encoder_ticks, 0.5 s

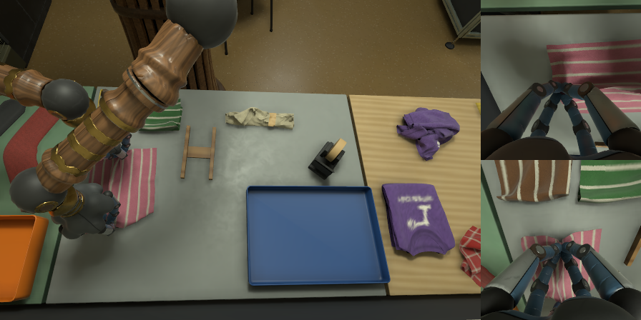R joints 35 66 -106 106 64 -82 30, 566 -57 53, -3 1 -100, 71 70 -2, 0, tips 0 -10 180, 12 2 181, 2 10 181, -11 -2 180. L joints 3 81 -116 59 93 -62 103, 778 -58 54, 4 0 -100, -71 -71 -3, 3, tips 0 12 179, 10 2 180, -2 -11 180, -12 -3 180. Torso joints 428. Base. Camera 890 266 800, -37 7 -93, 1 100 7
2450,2798,841,3248,2776,1112,2395,0,0,-10,180,12,2,181,2,10,181,-11,-2,180,2087,2972,734,2722,3106,1340,3216,3,0,12,179,10,2,180,-2,-11,180,-12,-3,180,428,0,0,2048

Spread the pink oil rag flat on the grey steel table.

2455,2812,843,3268,2781,1109,2406,0,0,18,162,-28,0,151,0,-29,150,26,0,152,2090,2980,743,2727,3114,1327,3213,0,0,-14,162,-27,0,152,0,25,152,25,0,153,429,0,0,2048
